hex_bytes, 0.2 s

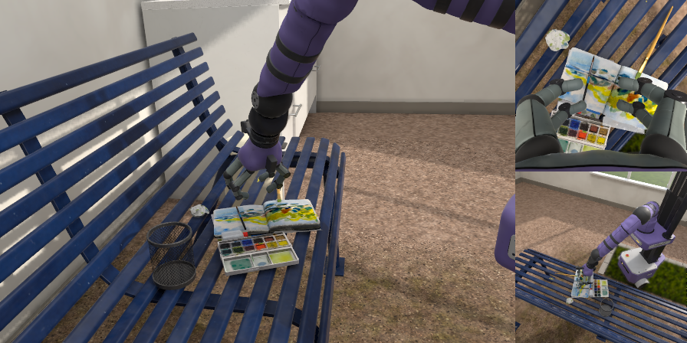R -29 428 907, -19 92 35, 88 0 47, 45, tips 18 -31 130, 18 30 131, -18 30 131, -18 -30 131. Camera 510, -2 39 92, 100 5 0

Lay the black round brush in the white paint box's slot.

7EC6FE8E471E841A19A37800800800800800800800800800800800800
